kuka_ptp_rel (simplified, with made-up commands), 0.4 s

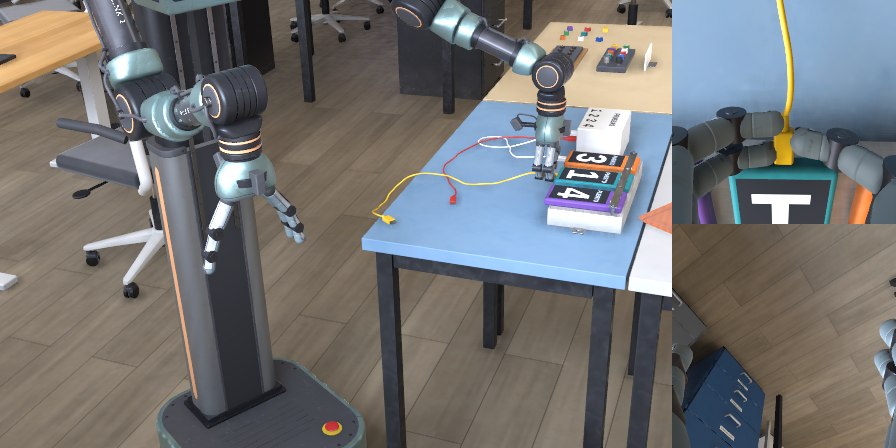R joints 26 0 86 0 -112 -90, 545 -237 234, 0 0 -100, 0 100 0, 126, tips 0 -75 146, 12 74 147, -12 74 147. L joints 6 40 55 43 -69 -86, 383 575 40, 0 0 -100, -47 88 0, 5, tips 0 13 129, 12 -8 129, -12 -11 131. Torso joints 902. Base. Camera 1574 -771 839, -74 49 -45, 58 81 -7

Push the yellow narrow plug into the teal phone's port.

R: PTP_REL {A1 -0.03, A2 0.02, A3 0.06, A4 0.03, A5 -0.02, A6 0.00}
L: PTP_REL {A1 -0.90, A2 0.28, A3 0.94, A4 0.40, A5 0.04, A6 0.43}
L: GRIP(6.1)
L: SET_thumb({thumb_x 0.0, thumb_y 18.4, thumb_z 9.7})
L: SET_index({index_x 0.0, index_y -18.6, index_z 7.2})
L: SET_middle({middle_x 0.0, middle_y -17.1, middle_z 7.9})
